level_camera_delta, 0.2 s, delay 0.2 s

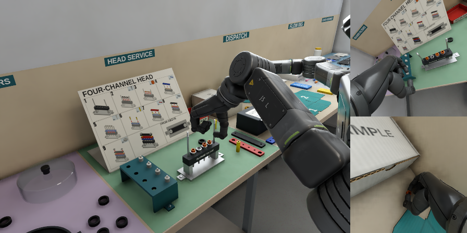R 274 542 1339, 0 100 0, -90 0 43, 2, tips 18 34 106, 19 58 108, 7 44 69, -10 40 61, -21 40 55. L 77 338 584, 0 100 0, 81 0 -58, 12, tips 18 -28 107, 17 -66 108, 7 -43 74, -10 -40 66, -22 -39 59. Base. Camera 1390, -2 43 90, 100 4 0

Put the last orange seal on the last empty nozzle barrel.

R499469496500500500498t501504498i501495498m500500496r500501496l500501497 L500500500500500500499t500500500i500500500m500500500r500500499l500500500 B500500500
